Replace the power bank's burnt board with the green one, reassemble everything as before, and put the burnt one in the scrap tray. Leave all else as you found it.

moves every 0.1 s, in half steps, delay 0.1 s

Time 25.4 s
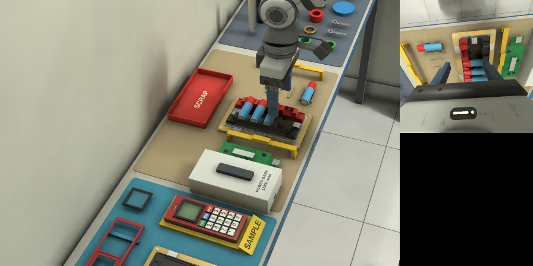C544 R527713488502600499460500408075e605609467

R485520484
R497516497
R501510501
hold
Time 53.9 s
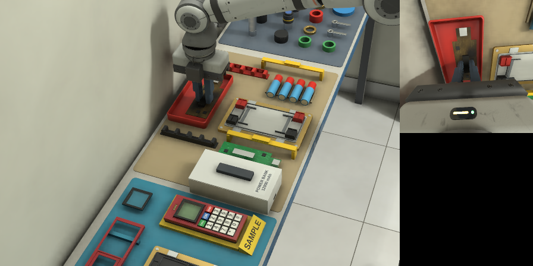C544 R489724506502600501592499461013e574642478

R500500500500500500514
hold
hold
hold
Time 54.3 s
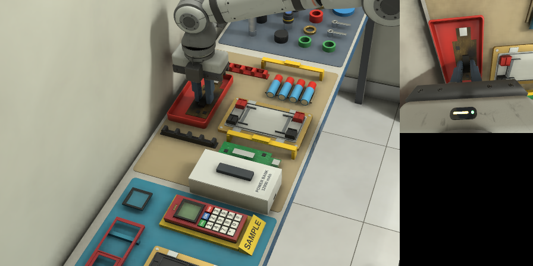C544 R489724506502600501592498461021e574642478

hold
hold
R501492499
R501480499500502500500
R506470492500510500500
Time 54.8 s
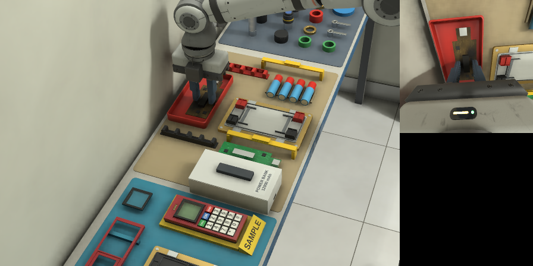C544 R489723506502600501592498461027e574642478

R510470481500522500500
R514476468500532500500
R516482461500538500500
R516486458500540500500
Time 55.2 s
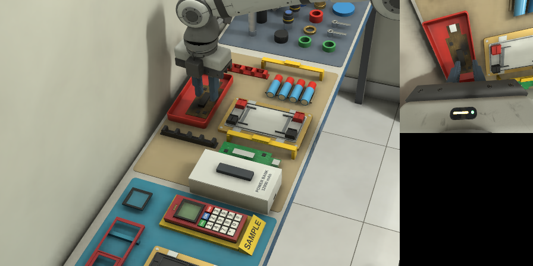C544 R491718502502600501585499447027e576638476

R518488460500542500500
R518490460500542500500
R518490460499540501500
R519492459499540501500
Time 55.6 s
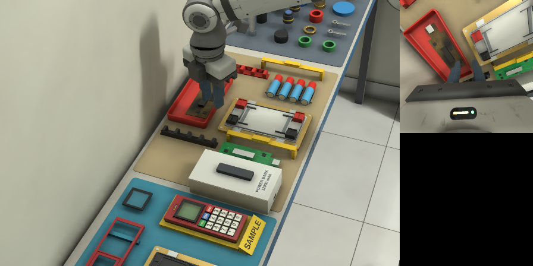C544 R494716494502600500566499425027e579632472

R518492460500542500500
R518494457500542500500
R516494458500542500500
R519496461500540500500
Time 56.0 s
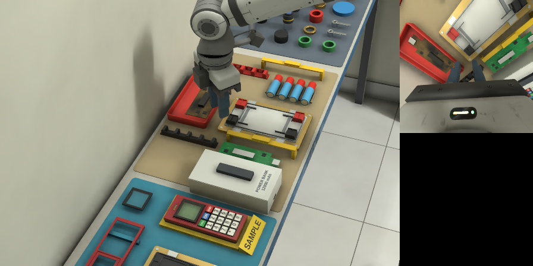C544 R498714485502600500542499409027e583627467

R518496460500540500500
R518498460500542500500
R518498460499542501500
R518500460497542500500
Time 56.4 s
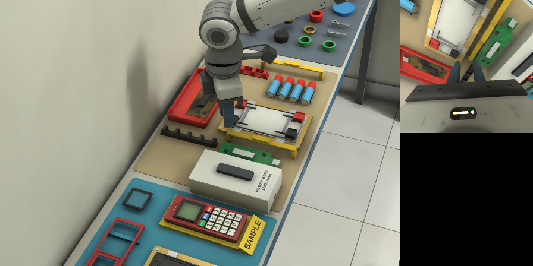C544 R501714478502600500514500401027e586623464

R516502458499540499500
R516504458500542500500
R516506458500542500500
R519508461500540500500
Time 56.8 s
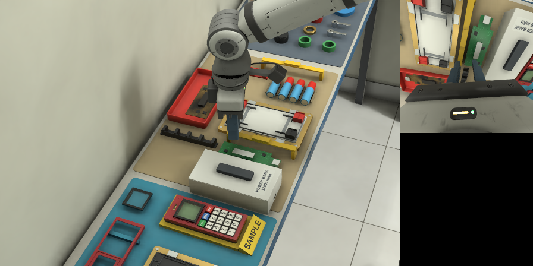C544 R505714469502600499485500401027e589620460

R516516464500538500500
R513524470500530500500
R508528482500518500500
R503524492499508501500
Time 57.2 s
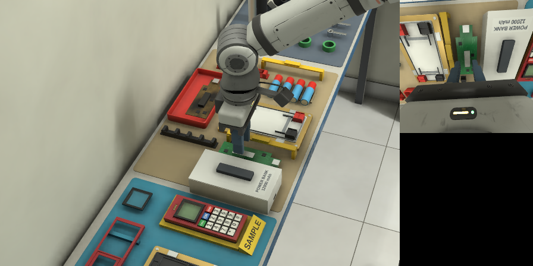C544 R508718463501600499462500407027e591618457

R502514496
hold
hold
hold
R500508503
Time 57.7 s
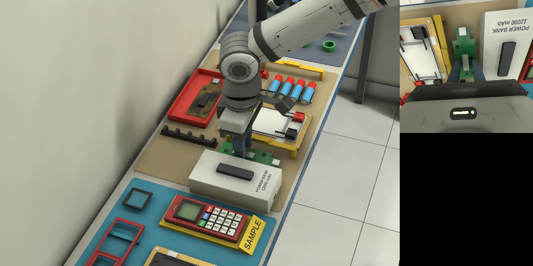C544 R508720462501600499460499408027e590618457

R500516503
R501514501500500497500
hold
R500498500500500500500
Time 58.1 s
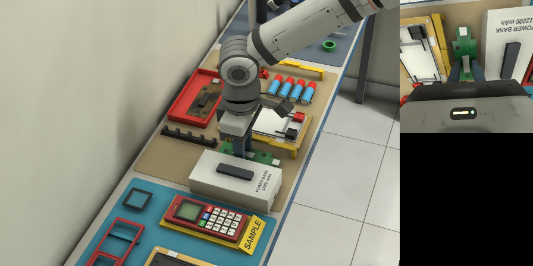C544 R508723462502600499460500408027e589619457

hold
hold
R500500500500500500473
hold
hold
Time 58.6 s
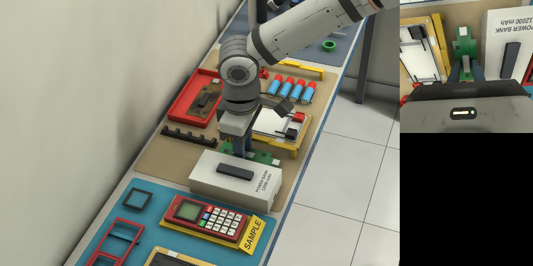C544 R508723462502600499460500408027e589619457

hold
hold
hold
R500490500
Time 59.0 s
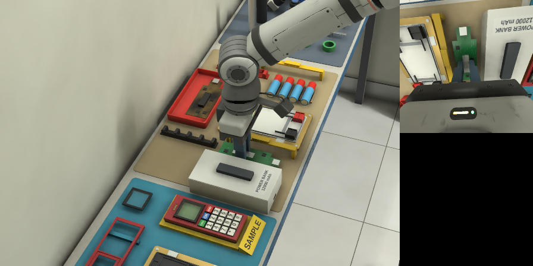C544 R508723462502600499460500408013e589619457

R500474500
R503458503
R508448512
R519456534
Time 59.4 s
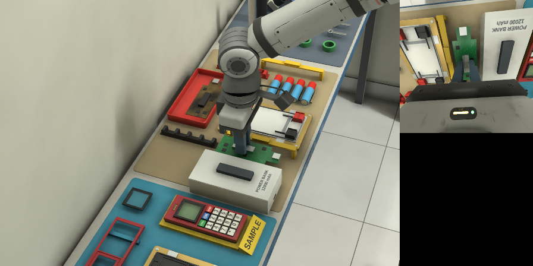C544 R508717463502600499460499408013e591618457

R533476564
R548498589
R551512599
R546518585501500499500
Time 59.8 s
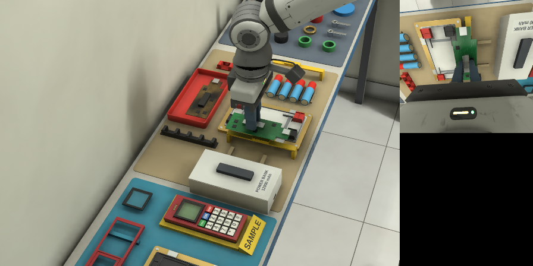C544 R515713476501600498460499408013e596614461

R531522558
R517518531
hold
R503500503
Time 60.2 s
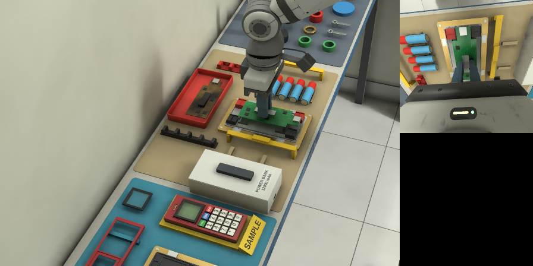C544 R521717486502600499460500408013e599613466

hold
hold
R500504500
R499510499
R499516499
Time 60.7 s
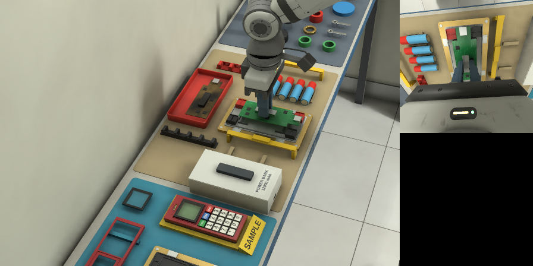C544 R521717487502600499460500408013e599613466

R500518500
R500516500
R500512500
R500508500
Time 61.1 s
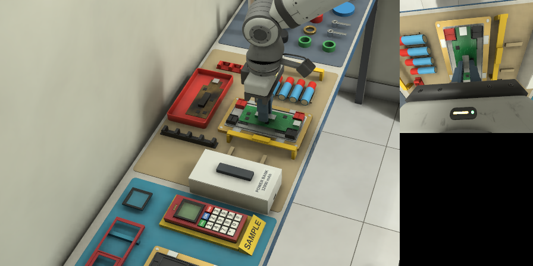C544 R521721487502600499460500408013e597614467

hold
hold
R500502500500500500516
hold
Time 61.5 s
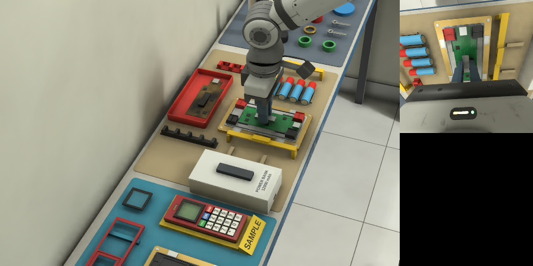C544 R521721487502600499460500408013e597614467

hold
hold
R500496500
R497488500
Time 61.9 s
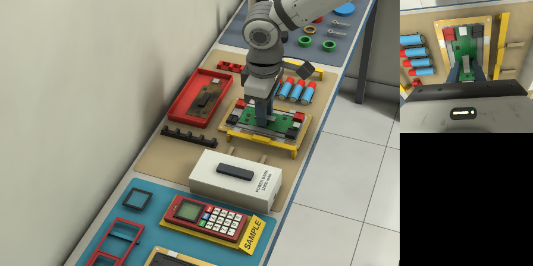C544 R521722487502600499460500408029e597615467

R490476498
R466470493
R437472487
R412484483
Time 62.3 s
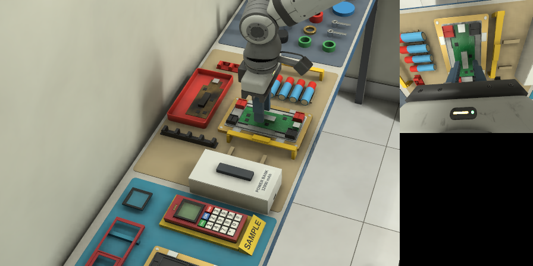C544 R518718486502600499460500408029e596615467

R399492480
R395502479
R395510479
R401518479
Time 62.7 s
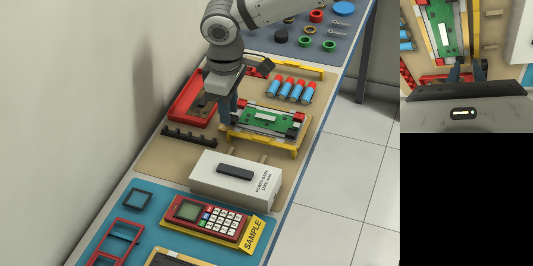C544 R499716482502600499460500408029e584625466

R412522483500500503500
R438522488
R464520492
hold
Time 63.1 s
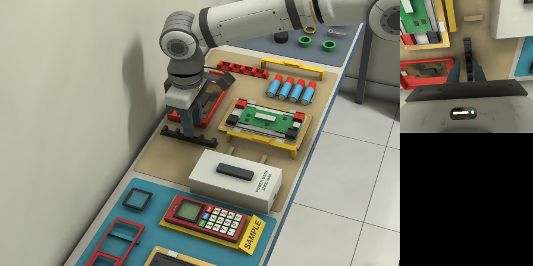C544 R482720479502600499460500408029e571642465

R496504498
hold
hold
hold
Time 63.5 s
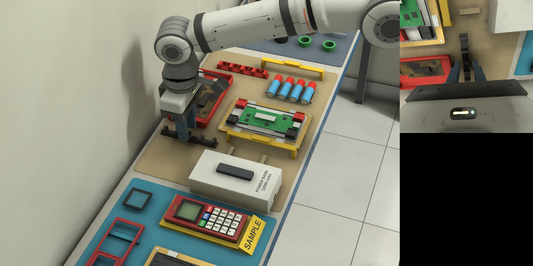C544 R480722478501600499460499408029e569644465

R501508501
R501516501
R500518503
R499510501
R500504500
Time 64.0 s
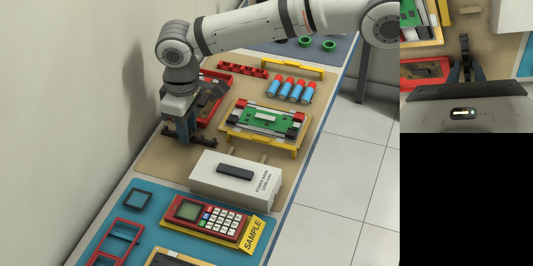C544 R480724478501600499460499408029e569644465

hold
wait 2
R500500500500500500471
hold
hold
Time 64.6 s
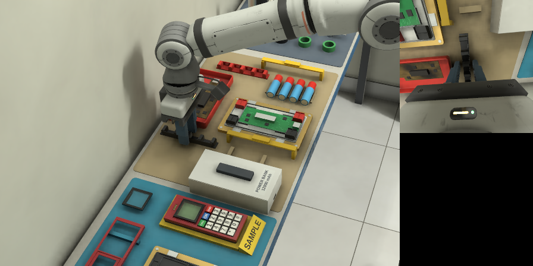C544 R480725479501600499460499408029e569645465

hold
hold
hold
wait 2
R500486500
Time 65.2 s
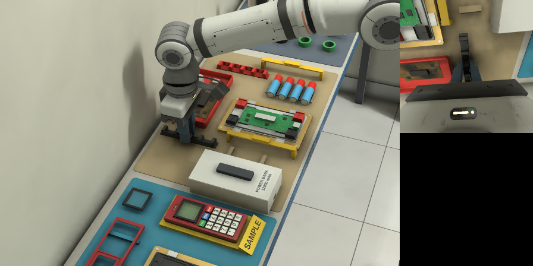C544 R480725479501600499460499408016e569645465

R506472500
R523454501
R542448502
R571454504
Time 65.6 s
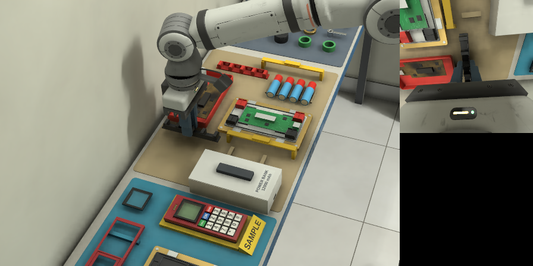C544 R483719479501600499460499408016e571642465

R593468505
R607484506
R609494504
R603506504
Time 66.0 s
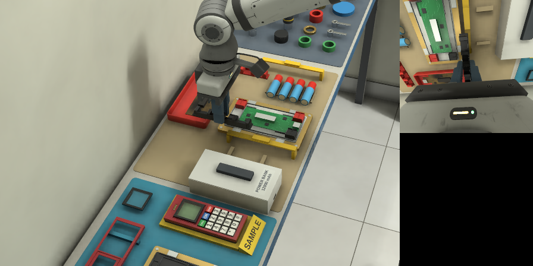C544 R501713480501600499460499408016e585624465

R593512505
R566518505
R538518501
R516514499
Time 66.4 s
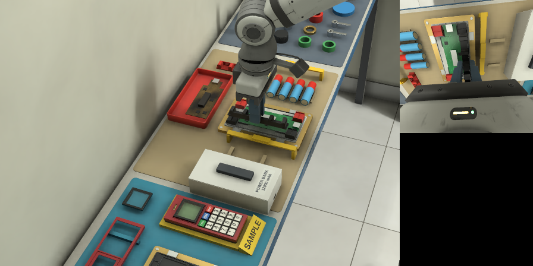C544 R517716481501600499460499408016e597614464

hold
hold
hold
R499504501
R499508501
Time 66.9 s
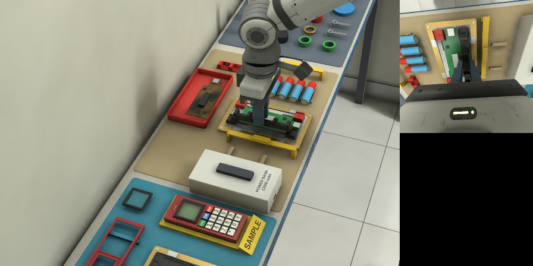C544 R518717481501600499460499408016e598613464

R500512500
R500512500
R500508500
R500504500
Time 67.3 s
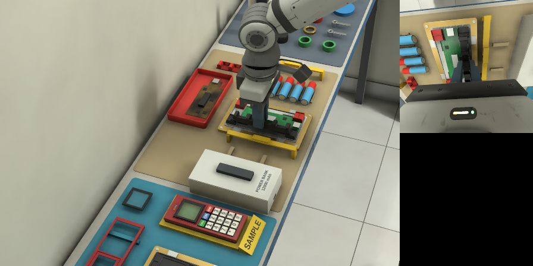C544 R518719481501600499460499408016e597614464

hold
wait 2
R500500500500500500513
hold
hold
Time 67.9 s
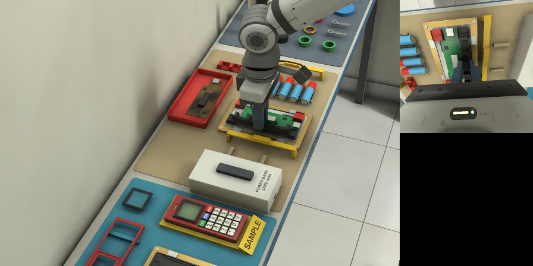C544 R518719481501600499460499408016e597614464

hold
hold
hold
R500494500
R500482500
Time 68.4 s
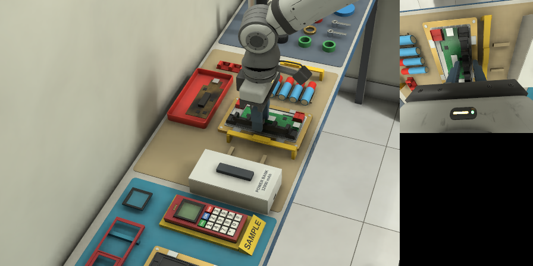C544 R518720481501600499460499408029e596614464

R498472515
R495470539
R491478570
R488488594
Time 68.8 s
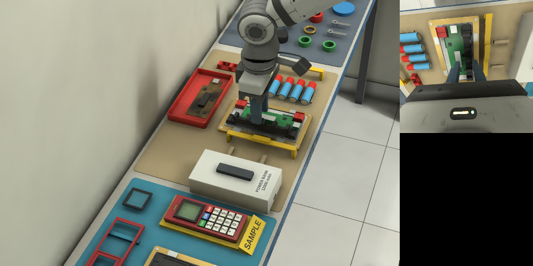C544 R518715484501600499460499408029e598614465

R486498607
R484504611
R486508610
R486512610
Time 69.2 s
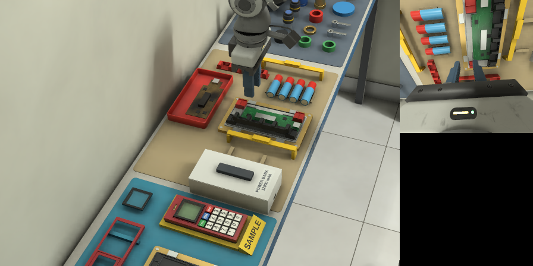C544 R515714504501600498460499408029e594618475

R486518607
R486522601
R490526579
R494526551
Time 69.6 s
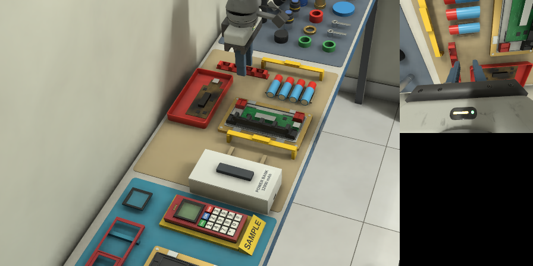C544 R512717525501600498460499408029e589627486

R497518524
R498508510
hold
hold
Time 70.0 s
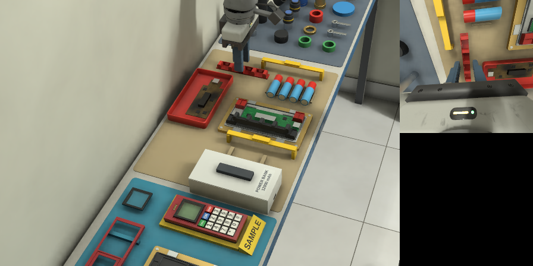C544 R511721532501600498460499408029e587632490

hold
R501508499500502500500
R501516499
R501518499
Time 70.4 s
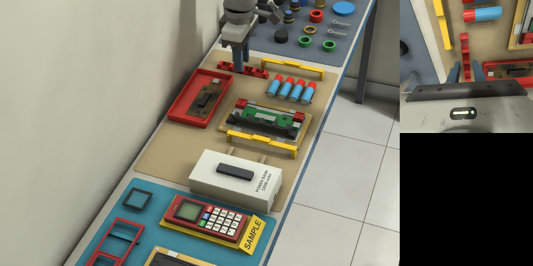C544 R511722532501600499460499408029e587632490

R500512500
hold
hold
hold
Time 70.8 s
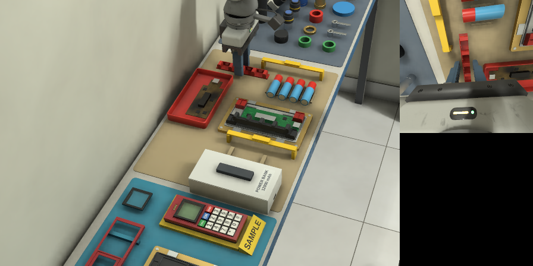C544 R511724532501600498459499409029e586633490

R501500499500500500471
hold
hold
R500498500
hold
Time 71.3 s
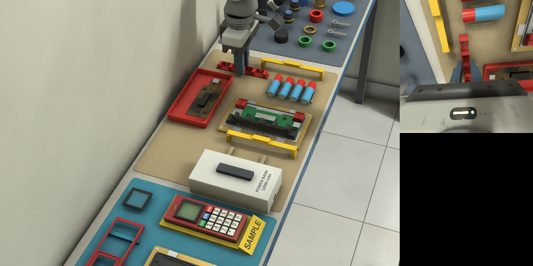C544 R511724532501600498459499409017e586632490

hold
R500498500
R501488499
R503476492
R510464469
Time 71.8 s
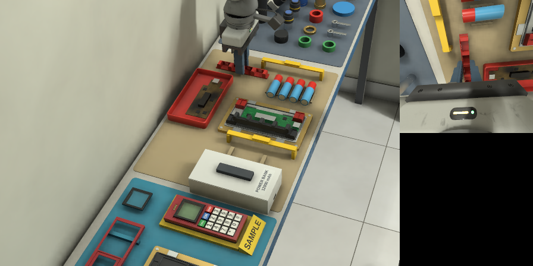C544 R511724532501600498459499409016e587632490

R519460443
R526464418
R531472402
R532482398
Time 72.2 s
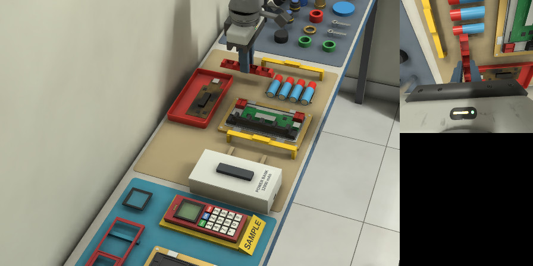C544 R514717522501600499459499409016e591624484

R534488397
R531498402
R527506411
R519512437
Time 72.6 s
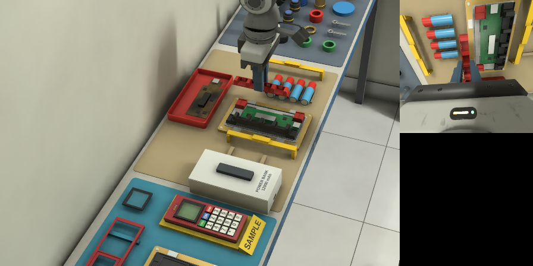C544 R521714502501600499459500409016e598615473

R512514462
R505510485
R502504496
hold
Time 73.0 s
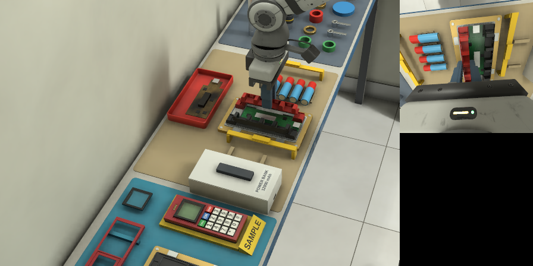C544 R524717493501600499459499409016e600612469

hold
hold
R501504499
R501510499
R500514500
